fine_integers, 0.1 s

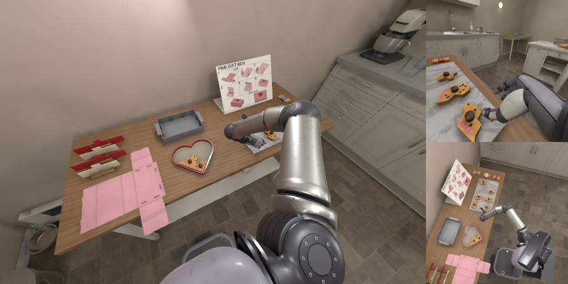R 440 -447 84, 31 -63 -71, -89 -45 1, 23, tips 13 15 105, 13 64 106, 5 37 62, -8 34 56. Base. Camera 119 -34 662, 56 -26 -79, -42 -91 0
43978,-44745,8436,22033,-13467,9017,2257,1272,1491,10450,1281,6364,10578,483,3651,6189,-835,3374,5557,0,0,0

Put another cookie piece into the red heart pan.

43171,-49026,8033,21391,-14158,8863,2252,1297,1501,10450,1273,6367,10575,475,3654,6202,-835,3374,5568,5,3,-1
